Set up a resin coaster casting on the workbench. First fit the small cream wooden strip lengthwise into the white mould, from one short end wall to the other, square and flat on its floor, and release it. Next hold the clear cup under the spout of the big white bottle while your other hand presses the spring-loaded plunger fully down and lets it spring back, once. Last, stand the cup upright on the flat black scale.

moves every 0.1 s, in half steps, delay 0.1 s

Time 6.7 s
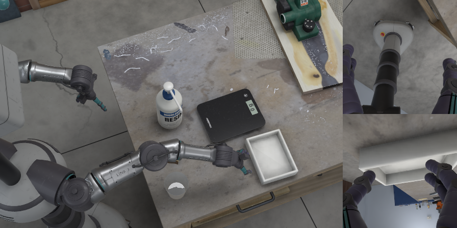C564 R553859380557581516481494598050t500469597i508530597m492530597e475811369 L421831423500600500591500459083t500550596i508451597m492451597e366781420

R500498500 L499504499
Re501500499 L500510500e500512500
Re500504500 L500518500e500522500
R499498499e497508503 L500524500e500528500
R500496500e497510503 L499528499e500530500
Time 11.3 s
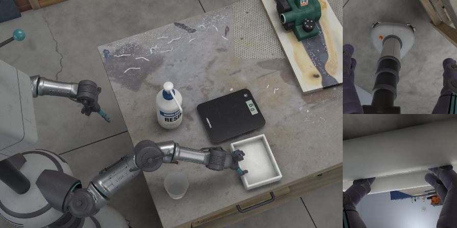C564 R550868382560578519478493597050t500469596i508531597m492530597e470821373 L421853423500600500591500459083t500550596i508451597m492451597e366804420

R453508483490500536500
R454510482490500536500
R453510483490500536500
R453508483491502535500t500499501
R453508483490502533500i500500501
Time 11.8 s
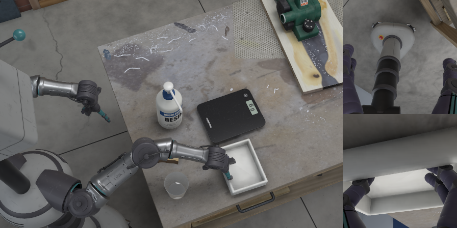C564 R537870378531594510479497598050t500469595i508530596m492530597e469819374 L421853423500600500591500459083t500550596i508451597m492451597e366804420

R454504485491500532500
R458504487491500529500
R468502488492500524500
R476500492495500518500t500501500
R489498497498500510500
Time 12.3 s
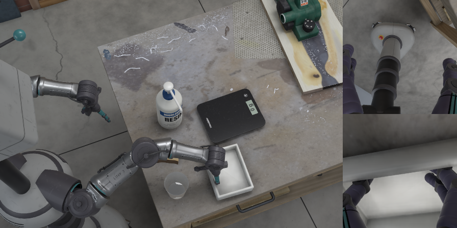C564 R525872374505600501481500598051t500468596i508530597m492530597e469819374 L421853423500600500591500459083t500550596i508451597m492451597e366804420

R501494501
R506494500
hold
hold
hold
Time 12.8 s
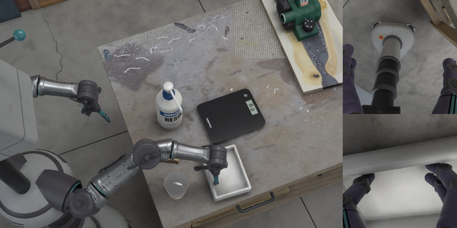C564 R525871373500600500481500598050t500469596i508530597m492530597e470819373 L421853423500600500591500459083t500550596i508451597m492451597e366804420

R500496500e502490496 L500496500
R500484500e502480496 L500484500e500484500
R499468501e501468499 L499468499e500470500
R499454501e500460500 L499454499e499460499
R500450500e500458500 L500450500e499458499
